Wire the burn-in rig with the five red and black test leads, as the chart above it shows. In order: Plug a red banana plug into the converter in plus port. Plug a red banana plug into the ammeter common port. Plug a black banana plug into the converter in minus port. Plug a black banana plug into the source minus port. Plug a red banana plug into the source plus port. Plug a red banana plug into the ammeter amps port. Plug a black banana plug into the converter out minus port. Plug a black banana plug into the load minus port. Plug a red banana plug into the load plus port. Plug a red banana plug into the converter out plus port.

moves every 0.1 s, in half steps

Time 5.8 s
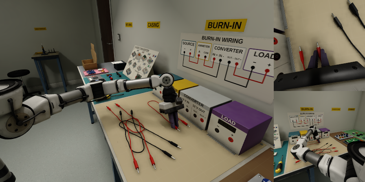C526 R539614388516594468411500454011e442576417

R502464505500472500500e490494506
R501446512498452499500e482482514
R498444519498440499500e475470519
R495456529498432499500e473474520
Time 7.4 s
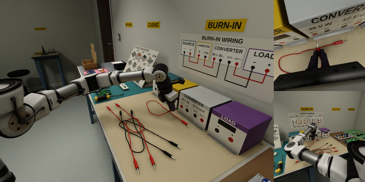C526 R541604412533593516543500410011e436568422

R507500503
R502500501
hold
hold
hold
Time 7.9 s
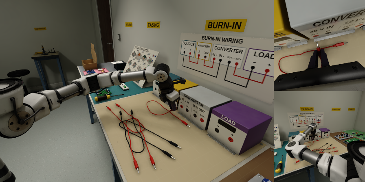C526 R542604412533593516544500410011e436567422

R505502503494498513500
R511502505489498523500
R517502506487498527500
R516502508490498522500
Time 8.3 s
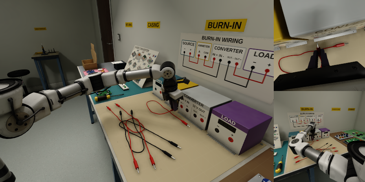C526 R544605413521597510545500410011e444565418

R514500509494500513500
R514500509497500505500
R516500508
R521500508
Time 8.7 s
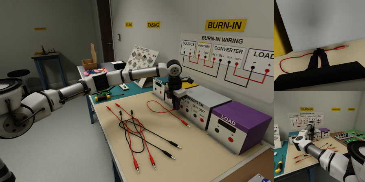C526 R547605415515599507545499411011e449563414

R525500512
R526500515
R528500516
R524502514
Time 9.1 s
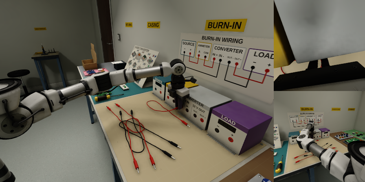C526 R550604416513599506545499410011e454562410

R517500511
hold
hold
R505500504
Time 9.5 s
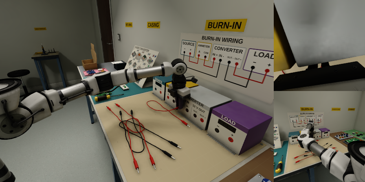C526 R551604416512599505545499410010e455562409

R498500499
R496500498
R495500497
hold
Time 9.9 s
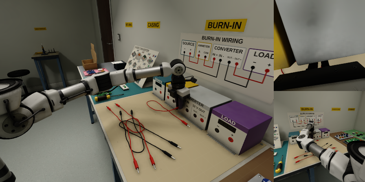C526 R551604416515599507545499411010e453562411

hold
R498500499500500500516
R502500501
hold
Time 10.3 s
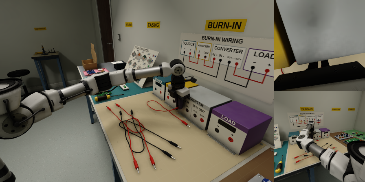C526 R551604416516599507545499411014e453562411

hold
hold
R497496496500502500500
R486486491501512498500
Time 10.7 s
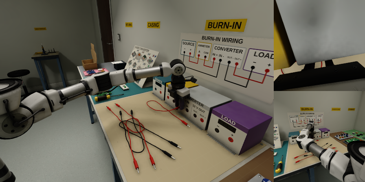C526 R551604416515599507545499410026e453562411

R476474486502528496500
R464464478501546494500
R461458470501560494518e451506532
R465466467502568492500e460508527
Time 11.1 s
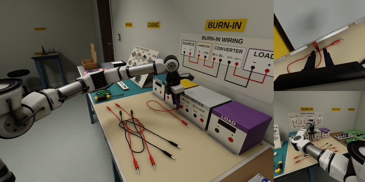C526 R545598412521598503518499402026e445562417

R474478467502570492500
R484490468500570491500
R492498470497570492500
R499506470497570492500
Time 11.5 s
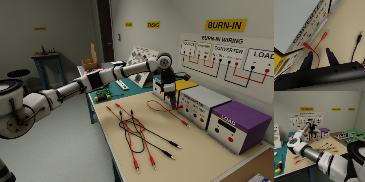C526 R541595406525596491469500405044e440564420

R501510471495570491500
R502514472495570491500
R507518477495570493500
R518532482496564494500
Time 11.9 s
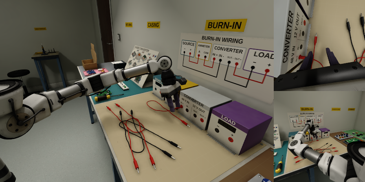C526 R541597400523594476428500430044e442568419

R526542488495556496500
R523542493496538498500
R516532494498522499500
R506518496
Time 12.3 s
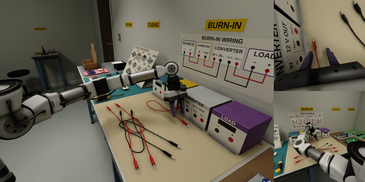C526 R546605398516593467411499454044e448571414

hold
hold
R502500501
hold
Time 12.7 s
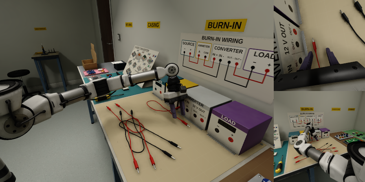C526 R546606398516593467411500455044e448571414

R500500500
hold
R504506497
R512516490
R518528482
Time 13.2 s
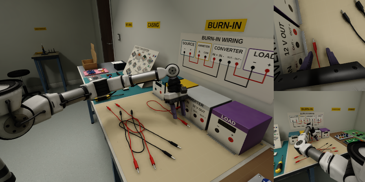C526 R547607397516593467411500455044e449572413

R519534478
R516534481
R509526486
R503516493
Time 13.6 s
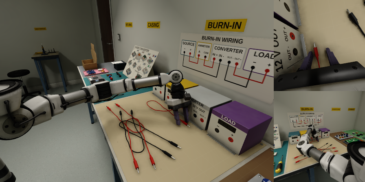C526 R550613394516593467411500455044e452574411

hold
hold
R500504500500498500460
R500504500500498500460
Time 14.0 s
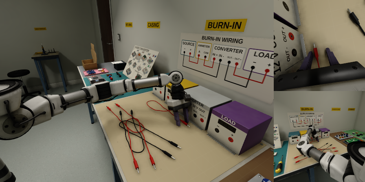C526 R550614394516593468411500454044e452574411

R501504498500500500460
hold
R502504501499500497470
hold
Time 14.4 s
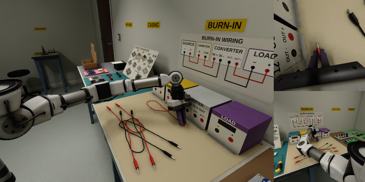C526 R550614393517593467411500454011e451575411

R502504501
hold
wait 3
R496480500500488500500
R488458501498476499500
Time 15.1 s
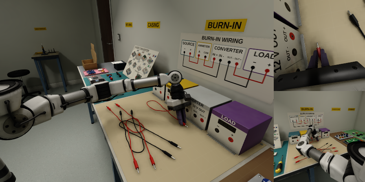C526 R550612393518593468414500450011e451575412

R474438512498456499500e460490532
R465440525498440499500
R463456540498430499500
R463474549497428501500
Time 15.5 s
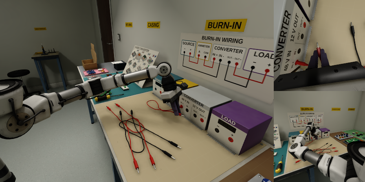C526 R543602399531593478441501419011e440573419

R463488558497428501500
R461496561499430502500
R461498563500430500500
R461500561500428500500e455500518
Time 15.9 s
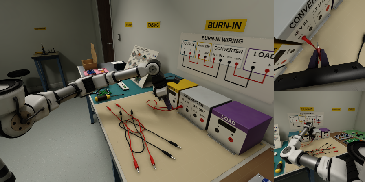C526 R535600411537593495486500401011e429572425

R463500562497428501500e464500514
R469504563497430501500e473500509
R489512559500436500500
R510520549500446500500
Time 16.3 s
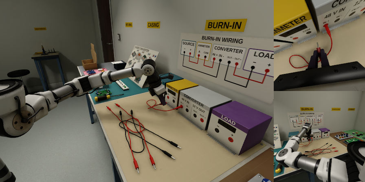C526 R531602423536593512533500406011e423572427

R524520534500464500500
R523512520500482500500
R515504510
R507500503
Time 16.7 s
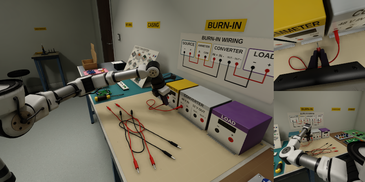C526 R535604427534593516544500410011e427571425

R504500502
hold
hold
hold
R509500504
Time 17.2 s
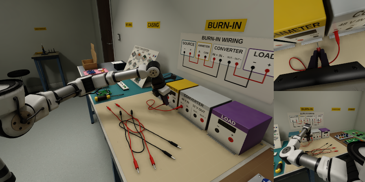C526 R535604427534593516544500410011e428571425

R518502509
R522502510
R522500510
R520500510
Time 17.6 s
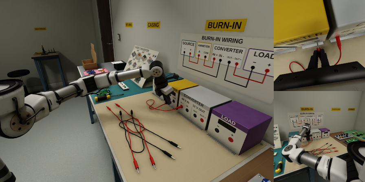C526 R539604429534593516544500410011e431571424

R520500510
R523500511
R527500513
R525500512
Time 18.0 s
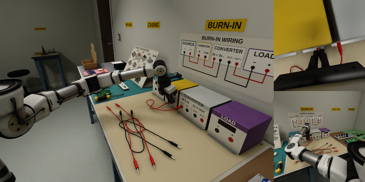C526 R543604431533593516544499410011e435569422

R520500510
hold
hold
R506500505
